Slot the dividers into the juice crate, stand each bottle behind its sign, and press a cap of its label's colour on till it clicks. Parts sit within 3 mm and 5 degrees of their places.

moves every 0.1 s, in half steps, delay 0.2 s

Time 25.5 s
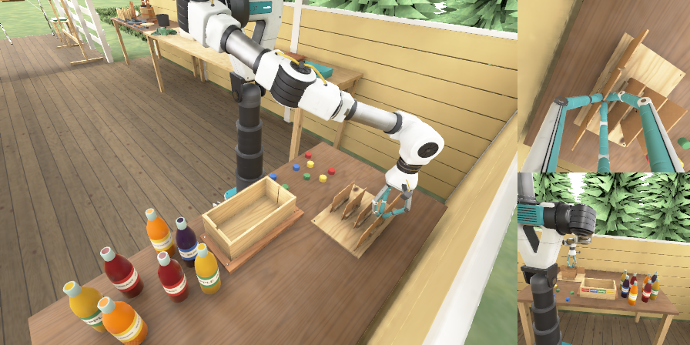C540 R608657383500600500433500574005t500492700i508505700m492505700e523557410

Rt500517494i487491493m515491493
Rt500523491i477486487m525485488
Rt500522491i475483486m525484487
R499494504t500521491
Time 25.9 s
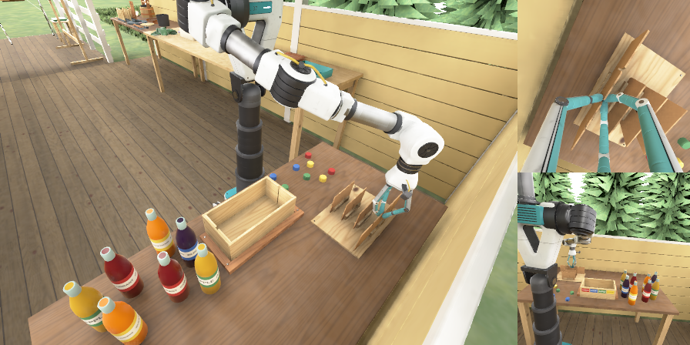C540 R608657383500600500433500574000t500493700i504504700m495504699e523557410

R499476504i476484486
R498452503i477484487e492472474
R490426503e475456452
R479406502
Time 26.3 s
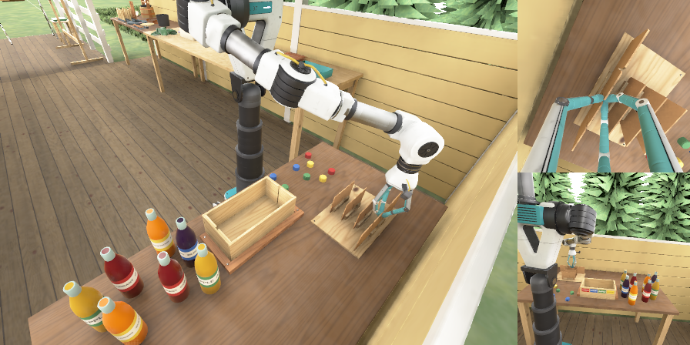C540 R608655384500600500433500574000t500494699i504504699m496504699e522555408

R455396504
R432394508
R408402507
R392416508
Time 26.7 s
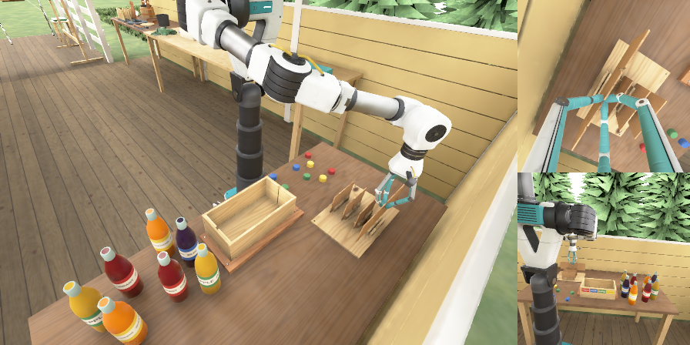C540 R604641384500600500433501574000t500494699i504504699m496504699e511547395

R380434509e382462424
R373452511
R369468510
R365482512
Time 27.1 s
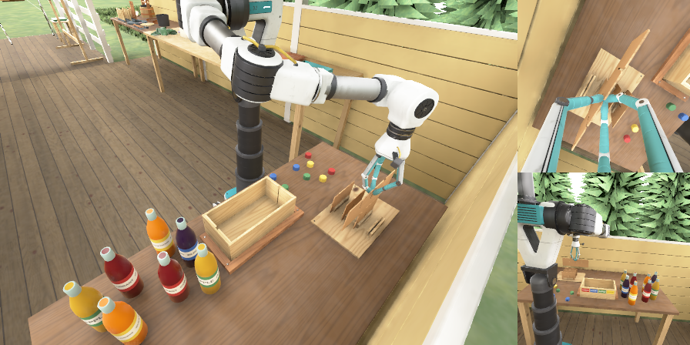C540 R586628384501600499433501574000t500494699i504504699m496504699e491540381

R364492509
R364498509
R364502509
R363504511e371494487
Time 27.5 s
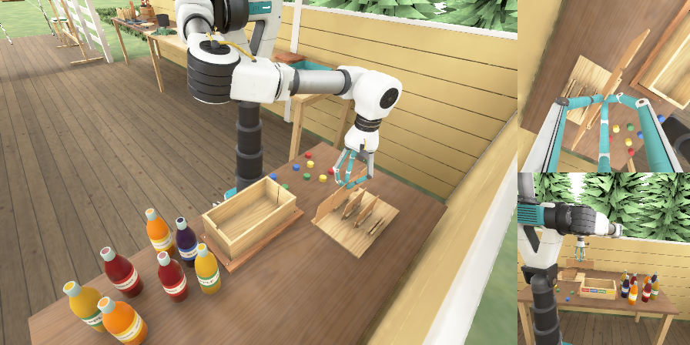C540 R564625385501600499433501574000t500494699i504504699m496504699e470539374

R363504511e370492494
R364506509e367494502
R364508509e367492509
R364508509e365494518
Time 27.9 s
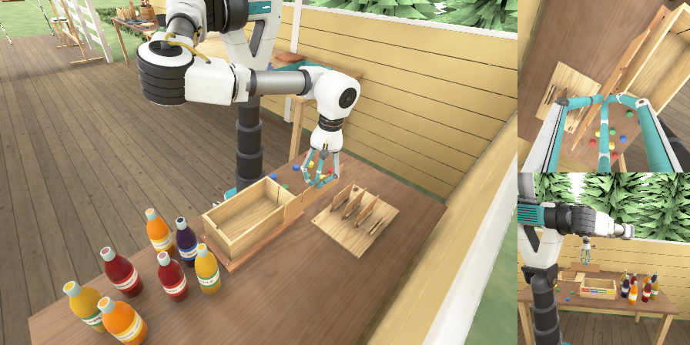C540 R541626386501600500433501574000t500494699i504504699m496504699e448538373

R366508511
R366510511
R371514510
R380516509
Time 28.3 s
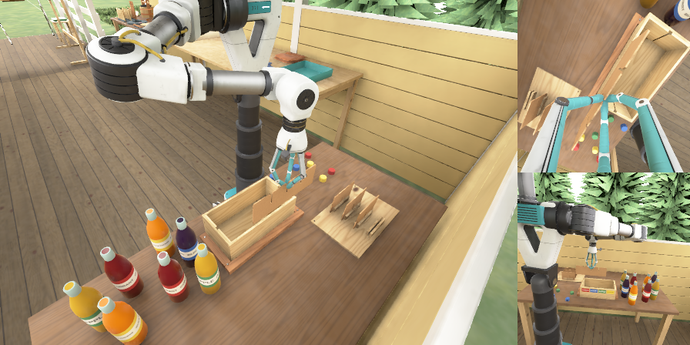C540 R518628387501600500433501574000t500494699i504504699m496504699e426537376

R402520508
R428520507
R459514505
hold
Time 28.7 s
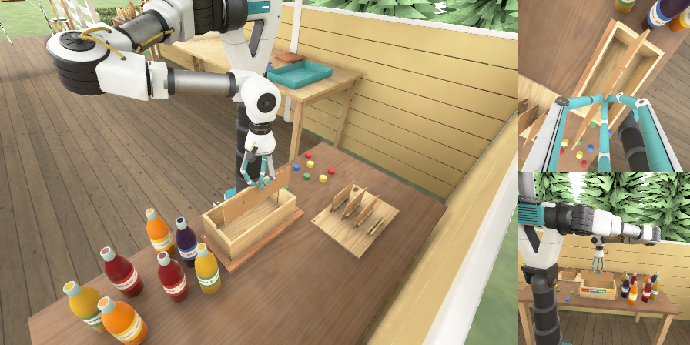C540 R501630388501600500433500574000t500494699i504504699m496504699e412537381

hold
hold
hold
R500500503
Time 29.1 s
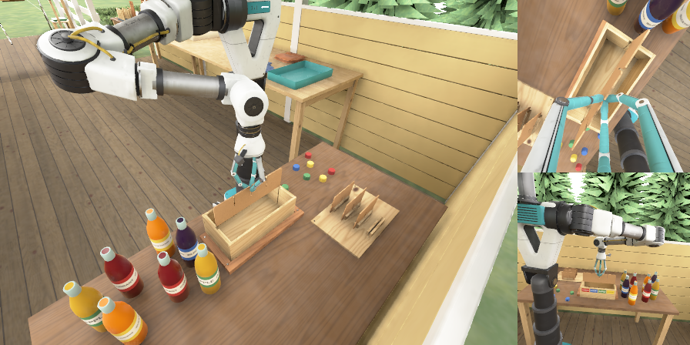C540 R496632388500600500433500574000t500494699i504504699m496504699e407537384

R500502503
R500504503i478484487m525485486
R500506503500498497500
R500508503
R500512503t501520491m523485487
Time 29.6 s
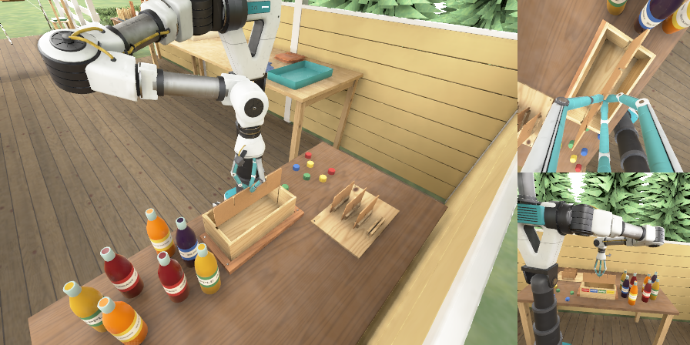C540 R496633388501600500432500574000t500494699i504504699m496504699e407537384

R500516503
R500518503
hold
hold
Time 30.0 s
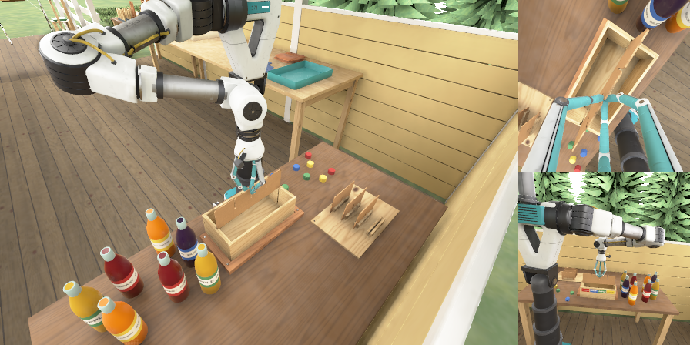C540 R496636388501600500432501573000t500494699i504504699m496504699e407538384

R502500504
hold
hold
R500498503
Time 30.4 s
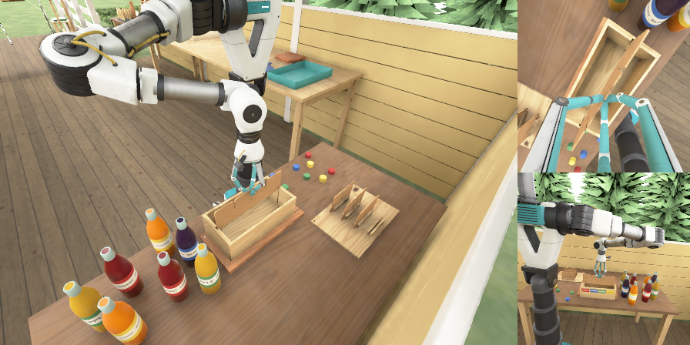C540 R496637388501600500432501573000t500494699i504504699m496504699e407539384

R500508503
R500528503
R500550503499502502500
R500568503
R502574501e517526497
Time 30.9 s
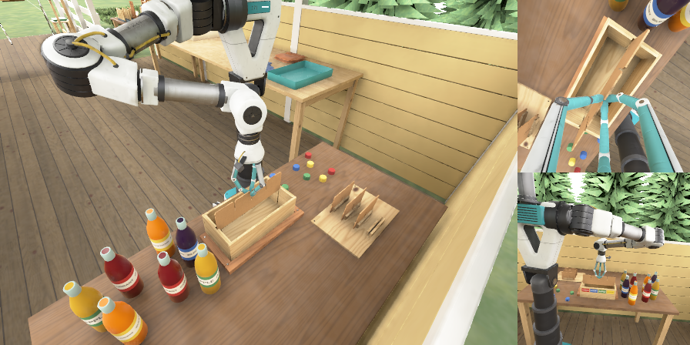C540 R496638388501600500432501573000t500494699i504504699m496504699e407540384

R499574502
R500562503500500500500
R500550503
R500534503
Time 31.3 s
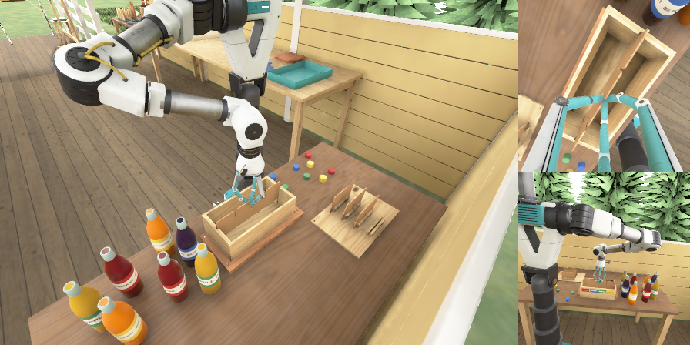C540 R496652388500600500433500574000t500494699i504504699m496504699e411545383

hold
hold
hold
Rt501515494i483488491m518488491
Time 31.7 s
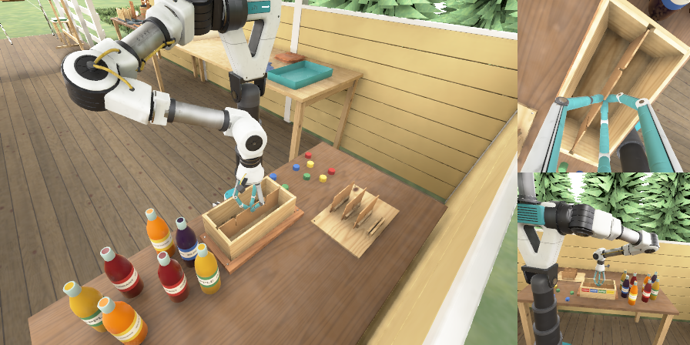C540 R496657388500600500433500574000t500494699i504504699m496504699e412547383

Rt500505498i494496497m506496497
Rt500499500i501500500m499500500
Rt500499500i501500500m499500500
Rt500499500i501500500m499501500
Rt500498500i502501500m498501500
Rt500495500i506503500m495502500
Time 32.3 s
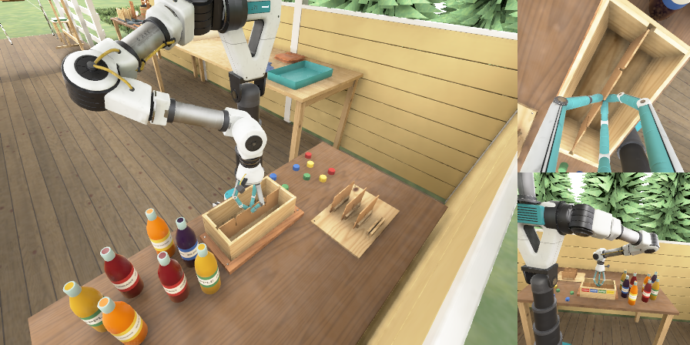C540 R496657388501600500433500574003t500492699i506505699m495505699e412547383

Rt500489500i511505500m491504500
Rt500492500i508503500
Rt500496500
R500494503m498500500
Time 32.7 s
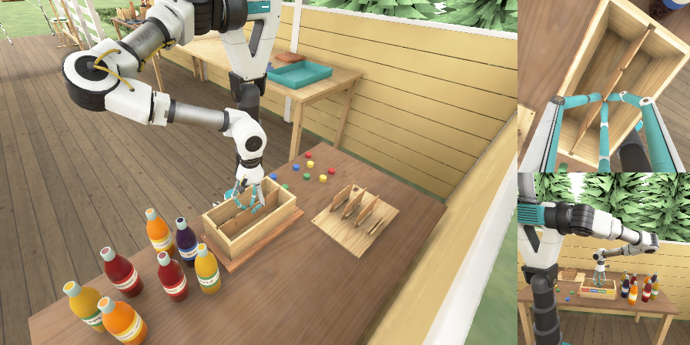C540 R496658388501600500433500574019t500483699i514509699m488508699e412547383

R500478503
R503458502
R511448505
R526448512
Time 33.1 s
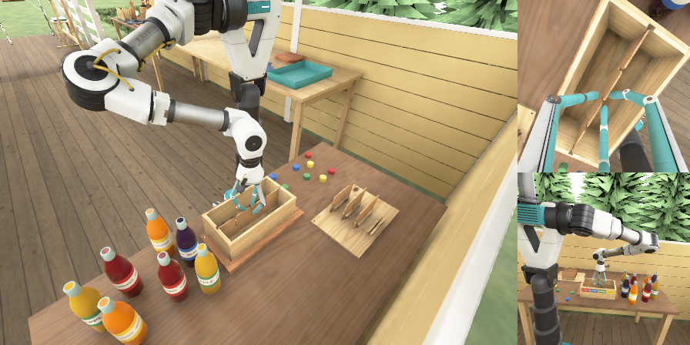C540 R496656388500600500433500574024t500481699i516509699m485509699e411546383

R555452520
R586454528
R608456535
R622460540e616504464
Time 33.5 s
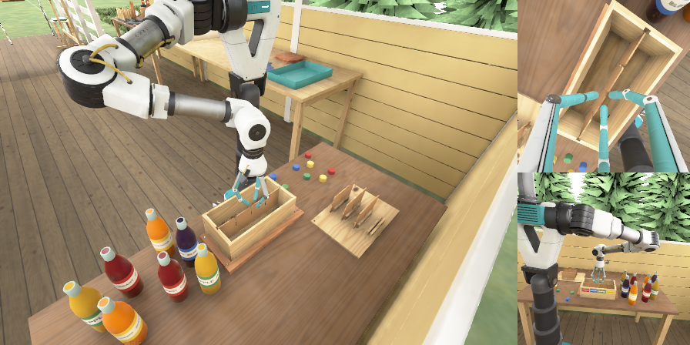C540 R501648390501600500433501574024t500481699i516509699m485509699e417545381

R630464543
R634468544
R634478544
R636488545
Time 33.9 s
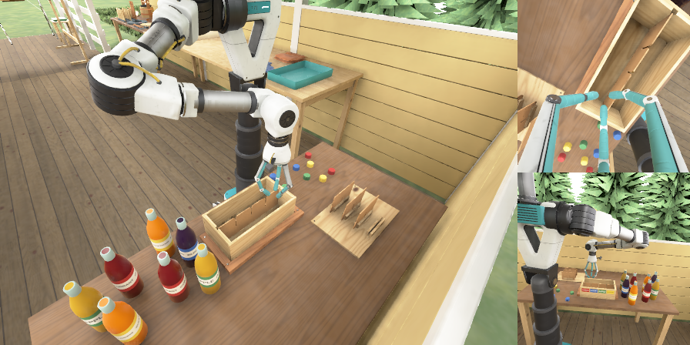C540 R521642396500600500433500574024t500481699i516509699m485509699e438546375

R635498547
R636506545500500500500
R636512545
R633516545
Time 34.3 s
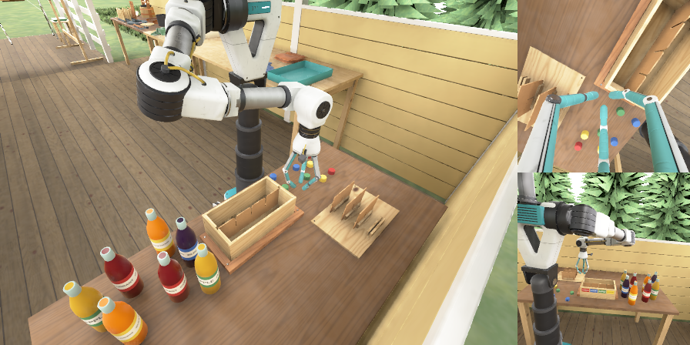C540 R543640402500600500433500574024t500481699i516509699m484509699e461550375

R633518545
R633520545e626516545
R630522543
R622526540
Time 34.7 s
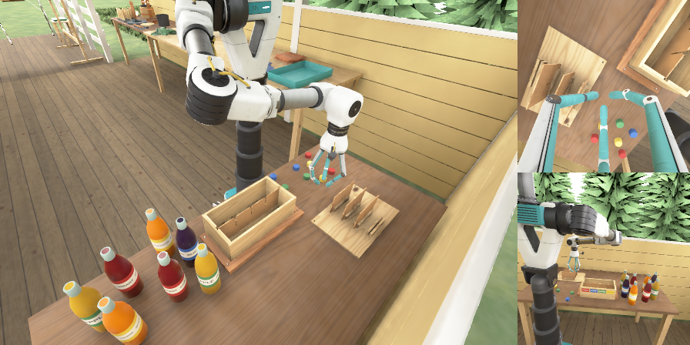C540 R565643409499600500433499574024t500481699i516509699m484509699e483553381

R598528532
R571526525
R541518515
hold
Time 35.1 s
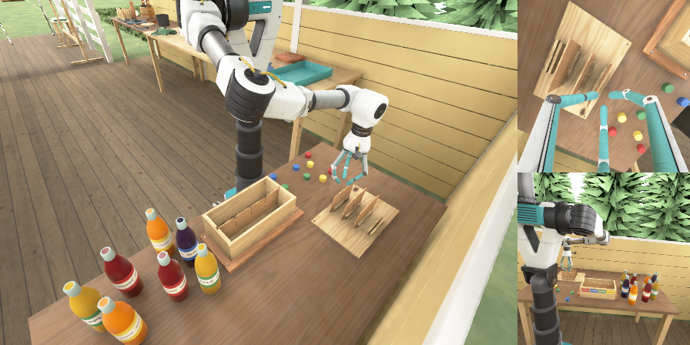C540 R584648415499600500433499574024t500481699i516509699m484509699e500556390

hold
hold
hold
R500512503
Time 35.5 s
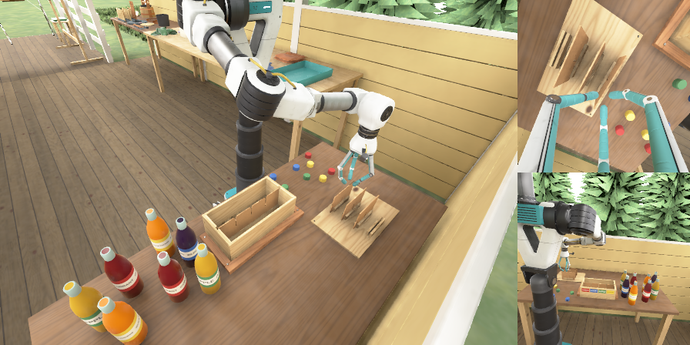C540 R588650416500600500433500574024t500481699i516509699m484509699e502557391

R502526501
R502534501
R500532503
R500522503
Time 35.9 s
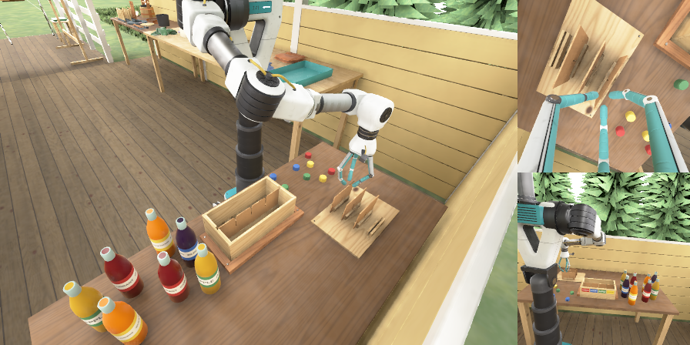C540 R588652416500600500433500574024t500481699i516509699m484509699e502559392

hold
hold
hold
hold
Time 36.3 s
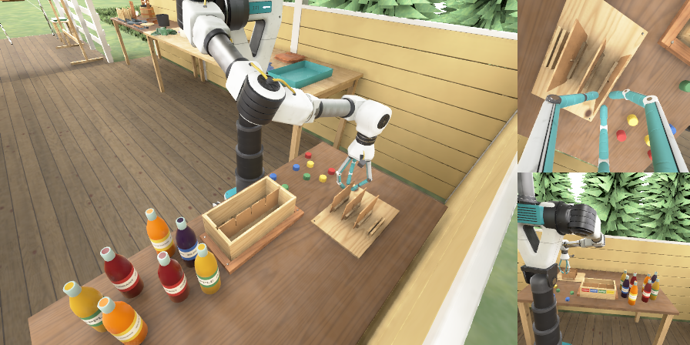C540 R588656416500600500433500574024t500481699i516509699m484509699e502560393

hold
Rt500502500i498499500m501499500
Rt500505500i496498500m503498500
Ri496498500
Rt500505500i496498500m503498500
Rt500504500i496498500m503498500
